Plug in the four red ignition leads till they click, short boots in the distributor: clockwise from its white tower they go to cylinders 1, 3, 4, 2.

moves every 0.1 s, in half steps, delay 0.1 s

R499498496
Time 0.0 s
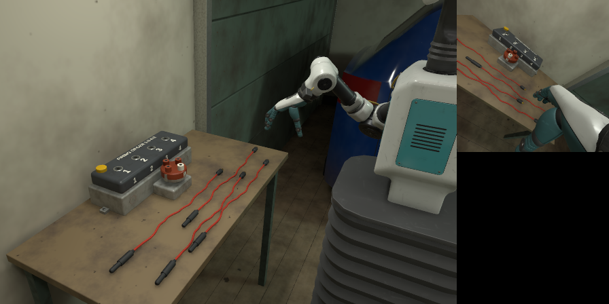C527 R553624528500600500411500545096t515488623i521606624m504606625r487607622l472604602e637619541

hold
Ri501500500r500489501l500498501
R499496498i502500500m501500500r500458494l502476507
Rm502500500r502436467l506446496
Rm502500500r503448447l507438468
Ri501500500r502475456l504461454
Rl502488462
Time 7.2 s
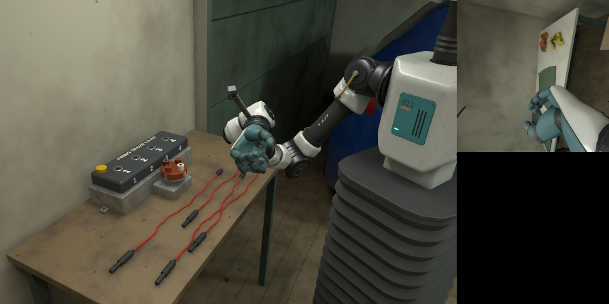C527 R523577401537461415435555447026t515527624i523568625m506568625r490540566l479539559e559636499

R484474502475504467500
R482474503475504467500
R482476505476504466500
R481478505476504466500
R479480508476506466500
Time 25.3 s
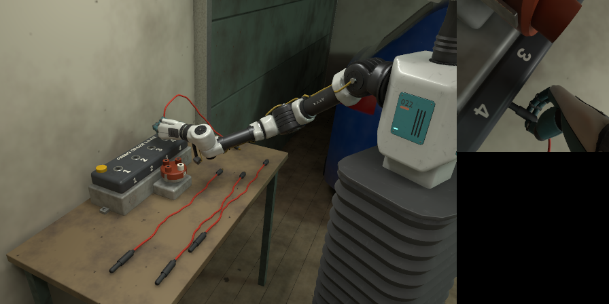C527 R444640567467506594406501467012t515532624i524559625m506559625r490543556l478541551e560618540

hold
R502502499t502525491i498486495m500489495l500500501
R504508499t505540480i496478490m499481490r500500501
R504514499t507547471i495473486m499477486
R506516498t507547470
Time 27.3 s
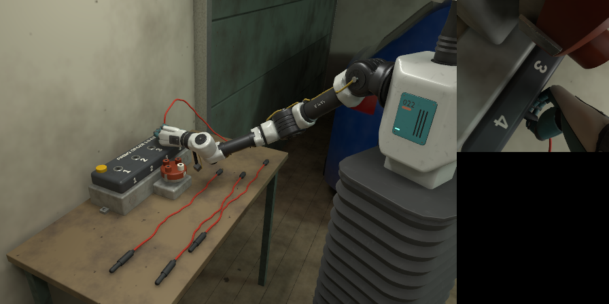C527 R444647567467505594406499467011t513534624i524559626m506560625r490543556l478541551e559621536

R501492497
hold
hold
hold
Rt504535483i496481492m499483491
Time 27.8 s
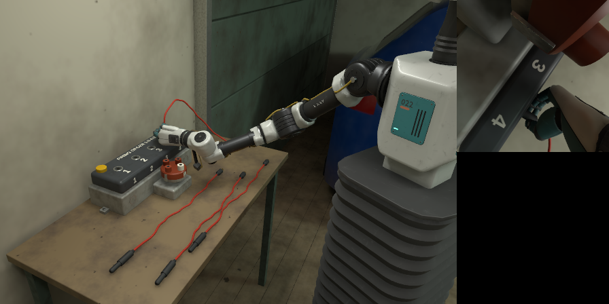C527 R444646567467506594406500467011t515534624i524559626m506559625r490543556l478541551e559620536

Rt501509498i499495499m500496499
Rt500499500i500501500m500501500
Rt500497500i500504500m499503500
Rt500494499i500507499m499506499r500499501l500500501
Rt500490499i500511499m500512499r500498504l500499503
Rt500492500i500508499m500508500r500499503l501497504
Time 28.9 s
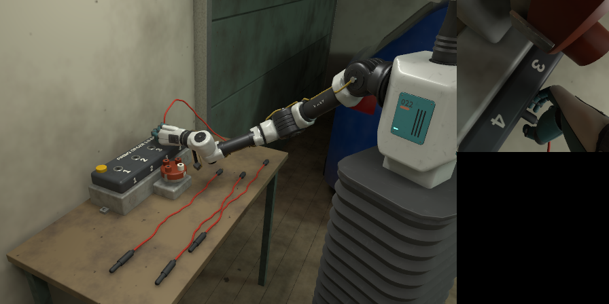C527 R444646566467506594406501467033t515523625i524571625m506570626r490541563l479539557e559620536

R505496490r500500502l500500502
R512492474r500500502
R518486457498502501500l501500501
R523484442490504502500r500499501
R525484435482508503500
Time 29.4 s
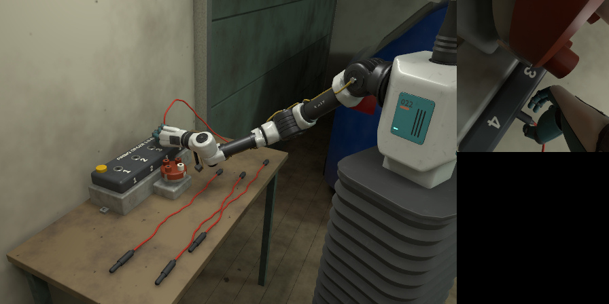C527 R446645561468507594405500468032t515523625i524571625m506570626r490541566l479539559e561621536

R528486427473510502500
R530486422467514502500
R531486420462514502500
R533488417460516502500
R531490420461516504500
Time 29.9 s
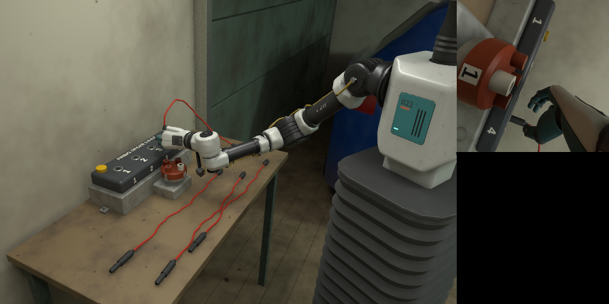C527 R455643540478534591403490480032t515523625i524571625m506570626r490540566l479539559e563627531

R531492420461516504500t500501500i499498500m500499500
R533494417461514504500
R535496416460514502500
R536500414460516502500
R536502414462516502500
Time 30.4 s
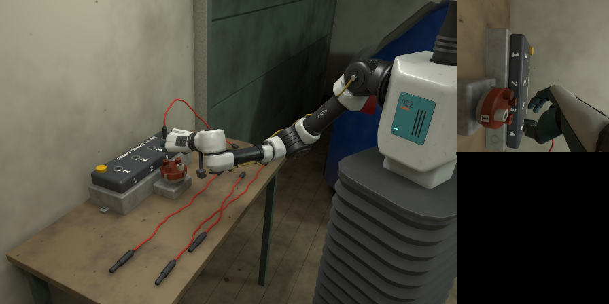C527 R463644520487563577401484497030t515524625i523569625m506569626r490540566l479539559e563633519

R538508413462516502500
R536512416463514503500
R536516416461514504500
R536520416460514502500
R535524418460514502500
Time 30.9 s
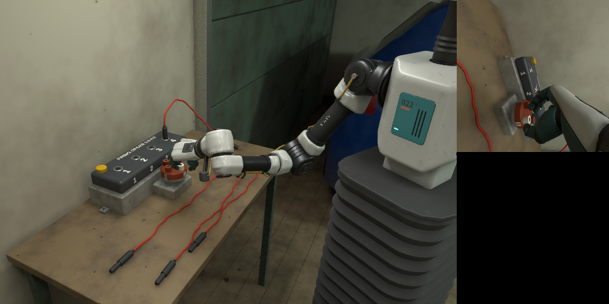C527 R471648500493583556402483513029t515524625i523569625m506569626r490540566l479539559e564638506

R534526421460516502500
R535528424460516502500
R534528427462514502500
R534534427463514503500
R533536430463514503500
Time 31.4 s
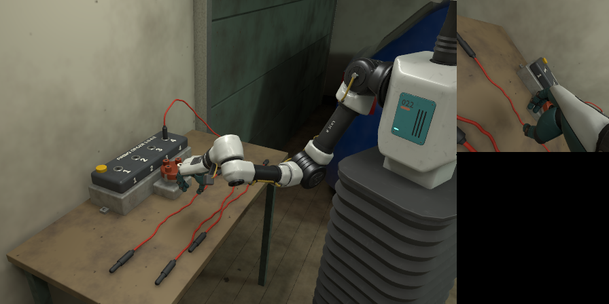C527 R480656479497597526405489530029t515524625i523569625m506569626r490540566l479539559e570642494

R532536432461514504500
R531538435462514502500
R526542443468512501500
R521542454475508501500
R513540467485504501500
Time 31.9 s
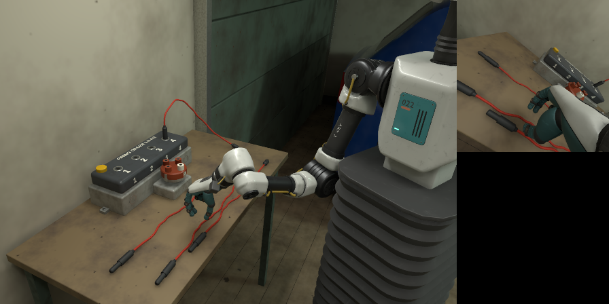C527 R487667463496600496410498543029t515524625i523569625m506569626r490540566l479539559e579645486

R509536479
R503528490
R502518495
hold
hold
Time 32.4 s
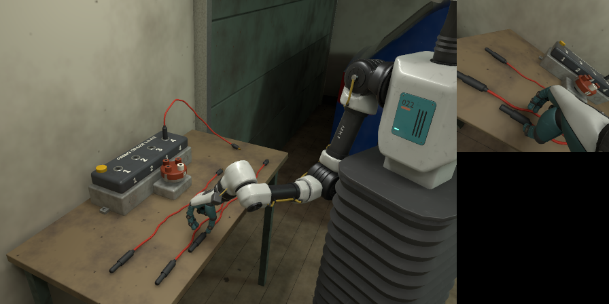C527 R488675459496600492410500544029t515524625i523569625m506569626r490540566l479539559e584646484

hold
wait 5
R499510498
R499522498
R499530498
R501528497
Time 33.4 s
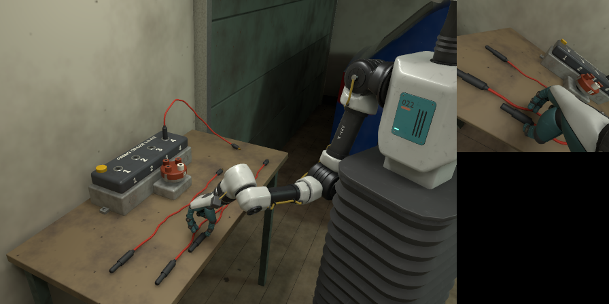C527 R488678459496600492410500544029t515524625i523569625m506569626r490540566l479539559e584646484

R501524497
R501518497
R501508497
hold
Ri501502501
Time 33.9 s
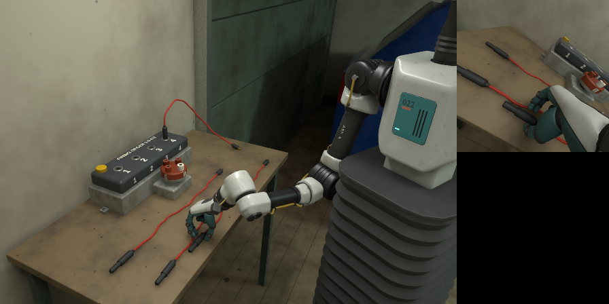C527 R487681458495600492410499544029t515524625i523568625m506569626r490540566l479539559e584647485

Rt500505500i501497501m500494500
hold
Rt500506500i501496500m500494500
Rt500505500i500494500m500494500
Rt500505500i500493500m500494500
Rt500505500i500498500m500494500
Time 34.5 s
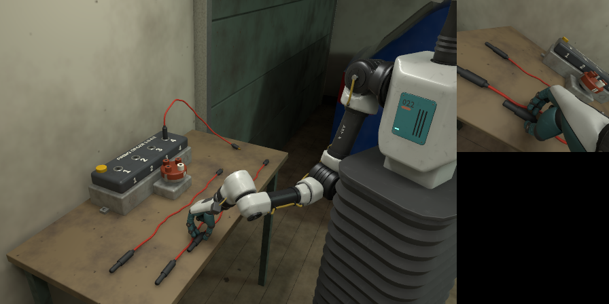C527 R487681459494600492410498544019t515530625i524566626m506562626r490540566l479539559e584647485

Rt500509498i500493498m500495498r500500499
Rt501518494i499488496m499490495r500500497l500500498
Rt502525491i498485495m499487493
Rr500500497l501500497
Rt502522492m500487494r500500497
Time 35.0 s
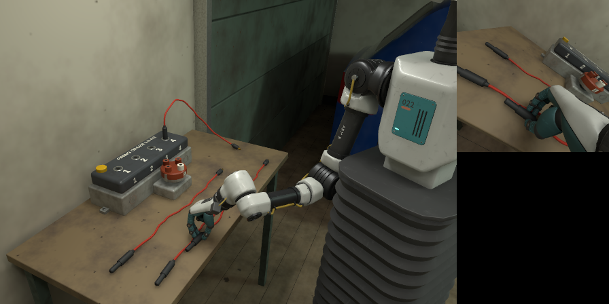C527 R487681458494600492410498544013t515534624i524562626m506560626r490540564l479539558e584647485

R506508498r500500497l501501497
Rr500500497
hold
R506502498r500501497l500500498
R506492498
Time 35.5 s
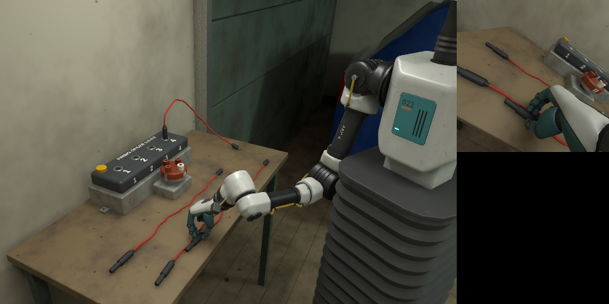C527 R487681458494600492410498544012t516534625i523562625m507560626r490540560l479540554e584647485

R503472501
R496446506502498499500r499501498l500501499
R489430517509492496500
R483430528521484494500i499491497l500501499
R476434537529476491500r500501499l500501499
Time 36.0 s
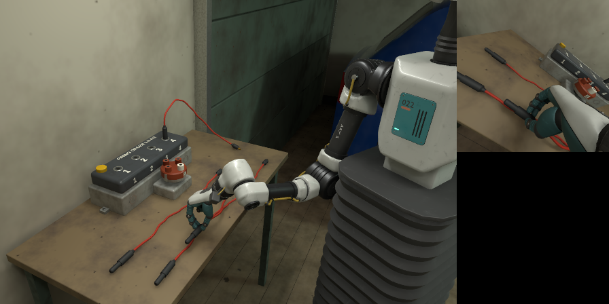C527 R486672461497600496409499541008t516535624i523558625m507558626r490542557l479541552e582646485

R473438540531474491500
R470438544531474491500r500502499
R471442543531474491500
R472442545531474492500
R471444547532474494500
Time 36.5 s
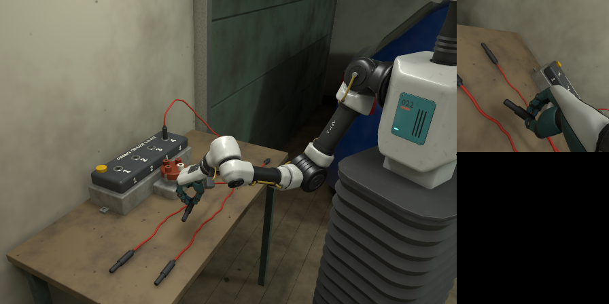C527 R478656474503597524402499517008t516535624i523558625m507559626r490543556l478542551e567641489

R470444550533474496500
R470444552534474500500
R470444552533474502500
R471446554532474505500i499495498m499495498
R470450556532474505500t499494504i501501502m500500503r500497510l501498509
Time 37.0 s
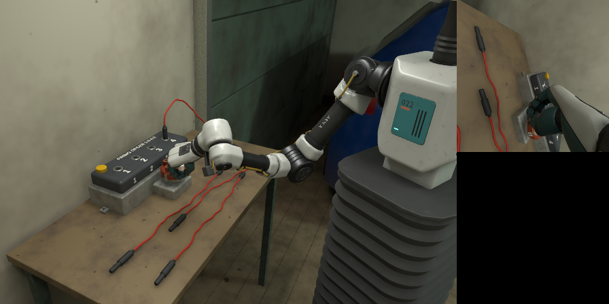C527 R471644486496587548400498497000t516546621i523554623m506551622r490543556l478542551e560637495

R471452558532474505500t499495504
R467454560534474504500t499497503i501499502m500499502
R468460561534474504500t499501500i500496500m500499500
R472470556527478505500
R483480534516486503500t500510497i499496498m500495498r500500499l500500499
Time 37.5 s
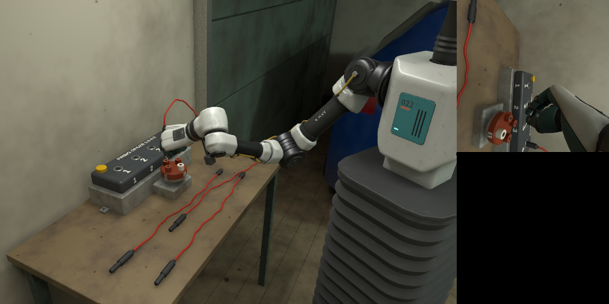C527 R461632503479569569404498472000t516542624i524553625m506551625r490540566l479539560e556632512

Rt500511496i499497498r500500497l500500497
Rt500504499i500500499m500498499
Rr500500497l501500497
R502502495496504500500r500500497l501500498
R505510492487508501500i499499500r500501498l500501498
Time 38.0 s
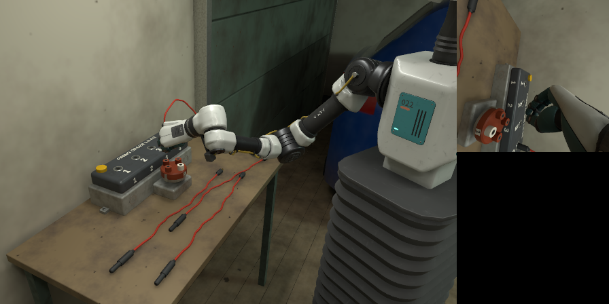C527 R460631505477568570405499470000t516543624i524553625m506551625r490540562l479539556e556631513

R509520484479516501500
R511528479473520502500
R512532474469522503500t500502499i500500499m500500499
R514534475467524504500t499494500i500506500m500507500r500500502l500500502
R516536475467524502500t499485500i501513500m500515500r500501503l501499504
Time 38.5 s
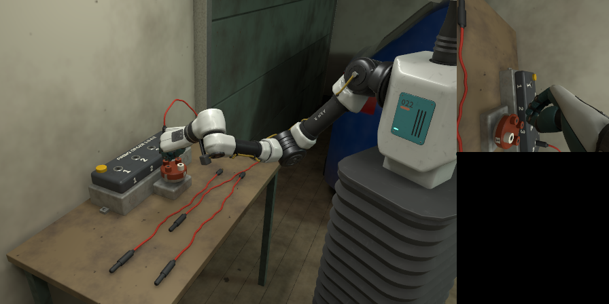C527 R462640499486582555401492488000t516543624i523555625m506552625r490541561l478540555e557633510

R515538473467524502500t499482501i500514501m500517501r500501503
R515540473467524502500m500512500r500500502l501499503
R515542471468524501500t500493500r500500502
R515542473468524501500r500499501l500500501
R515542473467524502500r500499501
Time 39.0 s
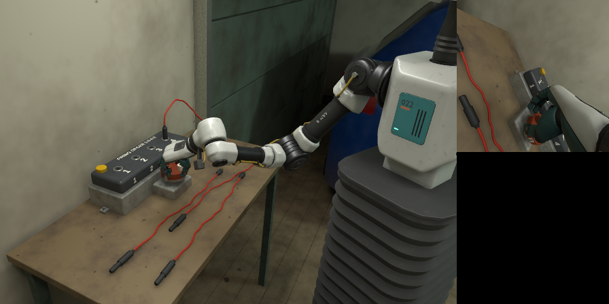C527 R465650493494594535401491508028t515525625i523569626m506569625r490542565l479539560e559635508

R517542472467524502500
R516540475467524502500r500499501
R514538475467524502500
R513538478467524502500
R514538480471522502500
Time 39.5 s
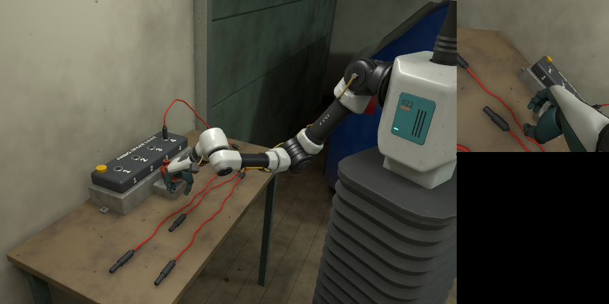C527 R469661485497600507405495531029t515525624i523569626m506569625r490540566l479539560e563637507

R511536483475518501500
R508536486481512501500
R504538488490506502500
R505536490
R502526495
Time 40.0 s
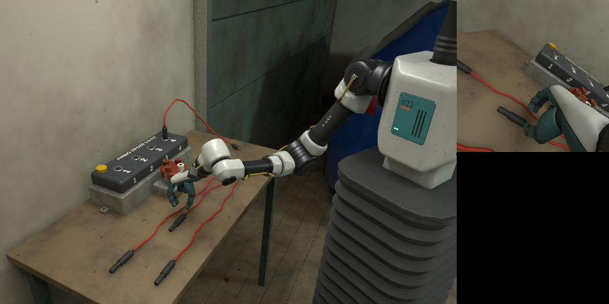C527 R470671481496600491409500542029t515525624i523569626m506569625r490540566l479539560e567639508

R501512497
R502504499
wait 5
R502498499
hold
hold
hold
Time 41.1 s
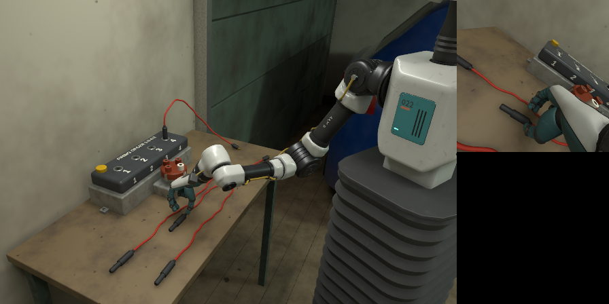C527 R471674481496600491409500542029t515525624i523569626m506569625r490540566l479539560e568640506

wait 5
R499508498
R499522498
R500530496
R500528496
R500522496
R501516497
